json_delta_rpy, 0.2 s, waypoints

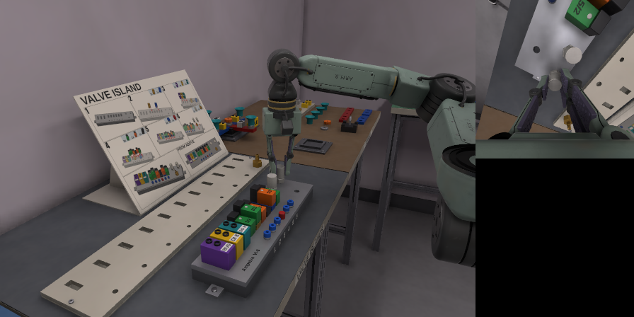R 610 -216 72, 0 0 -100, 87 50 0, 21. Base. Camera 333 535 425, 43 -82 -38, -89 -46 -2

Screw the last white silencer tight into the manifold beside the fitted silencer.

{"arm": {"position": {"x": 1.0, "y": 0.0, "z": 0.0}, "rotation": {"roll": 0.0, "pitch": 0.0, "yaw": -26.5}, "grip": 0.10}}
